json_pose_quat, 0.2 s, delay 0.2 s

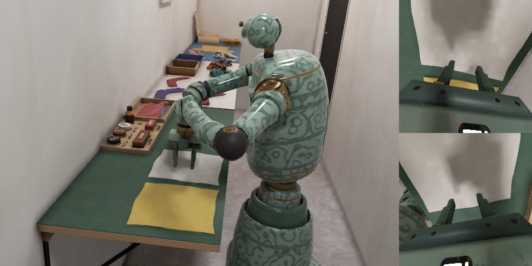R 379 112 50, 0 1 -100, 100 -4 0, 51. L 386 280 49, 1 0 -100, -100 4 -1, 49. Base. Camera 229 1556 674, 8 -93 -36, -99 -11 6
{"right": {"position": [0.379, 0.112, 0.050], "rotation": [0.005, -0.721, -0.693, -0.002], "gripper": 0.051}, "left": {"position": [0.386, 0.280, 0.049], "rotation": [0.002, -0.691, 0.723, -0.004], "gripper": 0.049}, "base": [0.000, 0.000, 0.000]}

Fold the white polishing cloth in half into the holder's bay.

{"right": {"position": [0.381, 0.111, 0.022]}, "left": {"position": [0.387, 0.280, 0.022], "rotation": [-0.003, -0.691, 0.723, -0.003]}}
